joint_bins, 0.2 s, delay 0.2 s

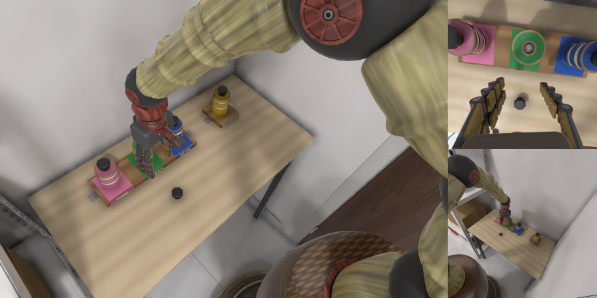R joints -30 22 34 87 0 37 -3, 536 292 104, 0 0 -100, 54 -84 0, 66. Torso joints 255. Base. Camera 113 351 793, 48 -30 -82, -37 -92 12

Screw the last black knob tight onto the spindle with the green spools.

127 123 136 138 128 114 80 94 128 128 128 128
